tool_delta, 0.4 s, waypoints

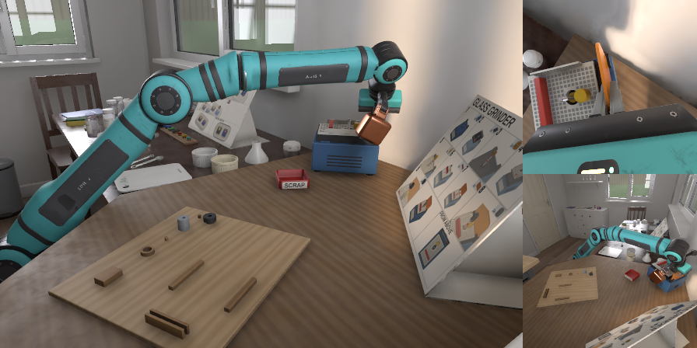R 338 277 1115, 10 85 52, 98 0 -20, 4. Base. Camera 414, 0 36 93, 100 0 0

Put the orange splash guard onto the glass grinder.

R499499501500500501511 B500500500
